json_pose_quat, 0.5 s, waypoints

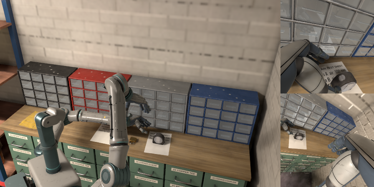R 416 -120 1444, 0 0 -100, 99 14 0, 93, tips 15 -10 122, 21 103 119, 4 105 123, -13 105 119, -28 101 98. L 673 127 1100, 52 -63 -58, -77 -64 0, 68, tips 15 -6 122, 21 -89 123, 4 -89 123, -12 -89 119, -28 -90 103. Camera -149 -976 2152, 49 71 -51, 82 -57 0
{"right": {"position": [0.416, -0.120, 1.444], "rotation": [0.000, 0.654, 0.756, 0.000], "gripper": 0.093, "thumb": [0.015, -0.010, 0.122], "index": [0.021, 0.103, 0.119], "middle": [0.004, 0.105, 0.123], "ring": [-0.013, 0.105, 0.119], "little": [-0.028, 0.101, 0.098]}, "left": {"position": [0.673, 0.127, 1.100], "rotation": [0.197, 0.804, -0.377, 0.415], "gripper": 0.068, "thumb": [0.015, -0.006, 0.122], "index": [0.021, -0.089, 0.123], "middle": [0.004, -0.089, 0.123], "ring": [-0.012, -0.089, 0.119], "little": [-0.028, -0.090, 0.103]}}

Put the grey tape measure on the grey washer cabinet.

{"right": {"position": [0.416, -0.120, 1.445]}, "left": {"position": [0.687, 0.111, 1.083], "rotation": [0.191, 0.806, -0.383, 0.409], "gripper": 0.057, "thumb": [0.015, -0.011, 0.122], "index": [0.021, -0.083, 0.123], "middle": [0.004, -0.084, 0.123], "ring": [-0.012, -0.084, 0.119], "little": [-0.028, -0.086, 0.105]}}
